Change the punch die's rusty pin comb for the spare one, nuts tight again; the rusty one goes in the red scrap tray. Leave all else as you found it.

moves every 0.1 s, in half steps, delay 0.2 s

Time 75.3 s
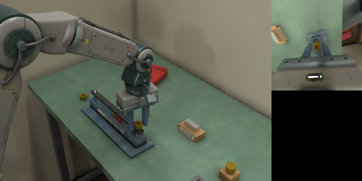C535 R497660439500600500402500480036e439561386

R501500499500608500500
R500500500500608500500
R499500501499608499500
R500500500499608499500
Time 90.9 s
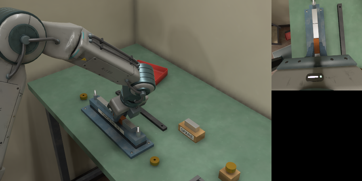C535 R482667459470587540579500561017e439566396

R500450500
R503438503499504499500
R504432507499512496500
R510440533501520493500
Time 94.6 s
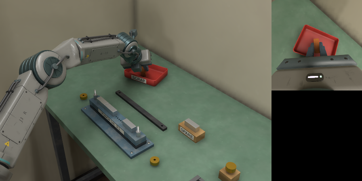C535 R504673542529577558596476484042e435612438

hold
R500490500
R500474500
R500452497
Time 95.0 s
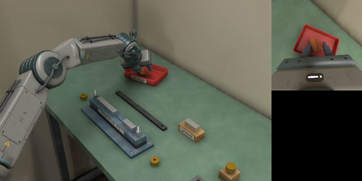C535 R503673542529577558596476484042e435612438

R499432493
R503428475497496503500
R515436446493490504500
R531456417490482504500e517436461
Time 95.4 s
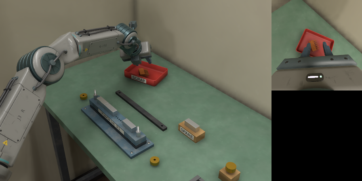C535 R503660540528577558596476486042e435606436

R539474403489478506500
R542488397487474507500
R544492393489474508500
R544492393489474508500
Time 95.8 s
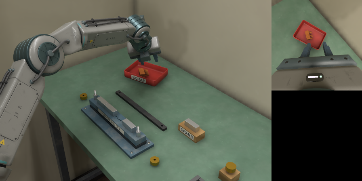C535 R512654518515583554598480505042e440593426

R544490393490472510500
R544492393491472508500
R544492393493472510500
R542498394493472510500
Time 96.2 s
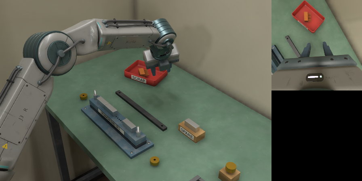C535 R520652498501586550596485523042e451586415

R545506394493472510500
R544516393496472510500
R541524396497472511500
R539530406498474510500
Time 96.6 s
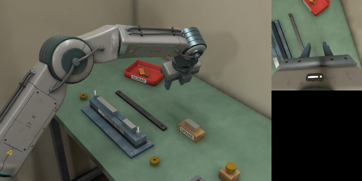C535 R529653475486588545590493543042e462587406

R535532418498476510500
R526530435499480507500
R519522454500486506500
R510512473
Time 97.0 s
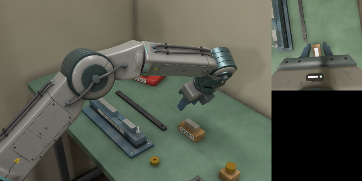C535 R537659458472587541582499558042e473592400

R504506487
R500502497
hold
hold
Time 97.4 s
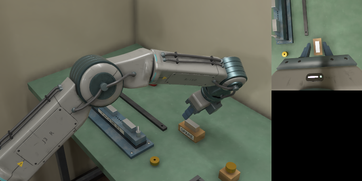C535 R538661454470587540580500560042e475594399

R501514499
R506528497
R506540497
R506544497e506518511
R501538499
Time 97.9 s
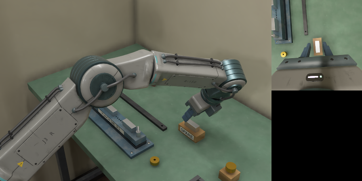C535 R539665454470587540580500560042e477596399

R500528500
R499514499
hold
hold
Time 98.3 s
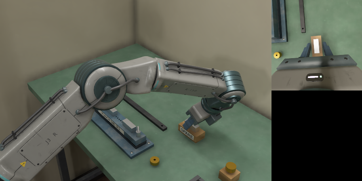C535 R539672453470587540580500560042e477598401

hold
R501498499500500500460
R501500499500500500460
R500500500500500500469
hold
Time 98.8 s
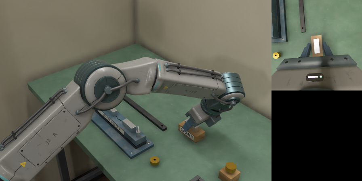C535 R539672453470587540580500560017e477598401

R500498500
R500488500
R500474500
R500460500
R500450500
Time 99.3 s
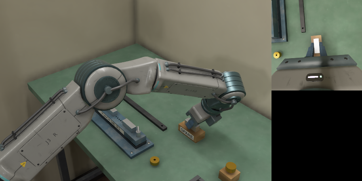C535 R539670453470587540580500560017e477597400

R497434500
R487424501
R458434505
R426452508
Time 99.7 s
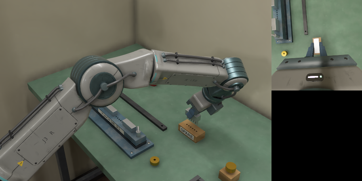C535 R538657453470587540580500560017e475593399

R405474509
R397490509
R394498509499498501500
R392498510
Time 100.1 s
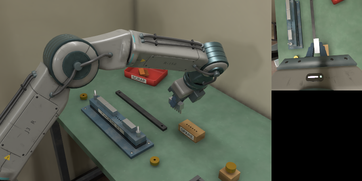C535 R517651456470587540580500560017e460578397

R394498509
R395500510
R402498509
R415502508
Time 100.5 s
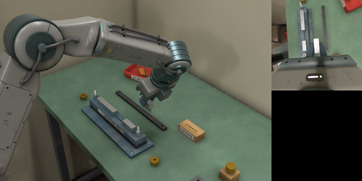C535 R498651457470587540580500560017e445567394

R435510505
R456522504
R476528501
R492528500
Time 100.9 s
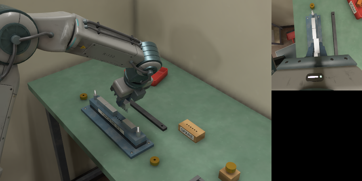C535 R483653459470587539580500561017e437562390

R497518500
hold
hold
hold
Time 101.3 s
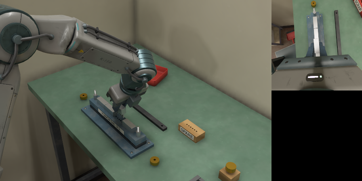C535 R482658459470587539580500561017e438563391

hold
R501502499
R501508499
R500510500
R500510500
R500508500
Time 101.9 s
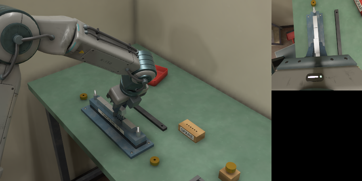C535 R482659459470587539580500561017e438563392

R500510500
R500510500
R501510499
R500510497
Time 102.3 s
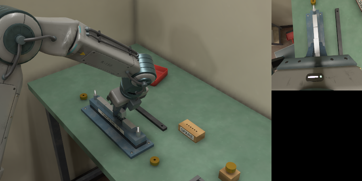C535 R482661459470587540580500561017e439564393

R499510499
R500510500
R500510500
R500510500
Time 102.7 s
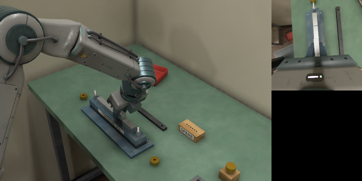C535 R482664459470587539580500561017e440564393

R500508500
R500508500
R500510500
R500510500
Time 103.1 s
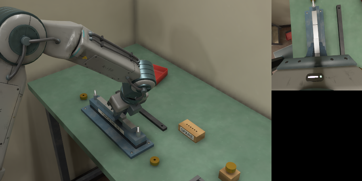C535 R482666459470587539580500561017e440565394

R500508500
hold
R499502499
hold
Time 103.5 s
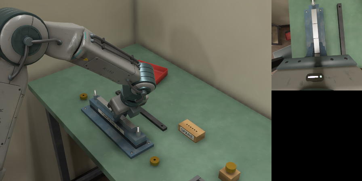C535 R482667459470587540580500560017e441566395

hold
R500500500
hold
hold
hold
R500500500500500500525
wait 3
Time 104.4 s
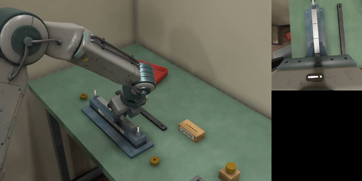C535 R482667459470587540580500561042e441566395

R500494500
R500478500
R504460507501500501500
R512444524504500501500
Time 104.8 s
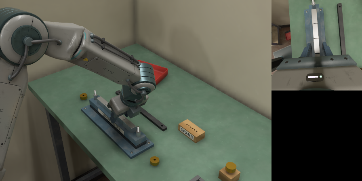C535 R482666459469587540580500561042e440565394

R524446544506500503500
R536466568
R544488585503500503500
R546502592504500504500
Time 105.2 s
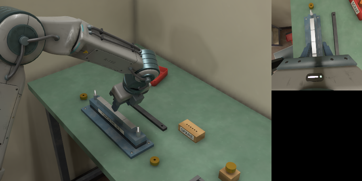C535 R487655467468585542580500561042e442567396

R543512581
R533528563504500501500
R522540543
R512540521
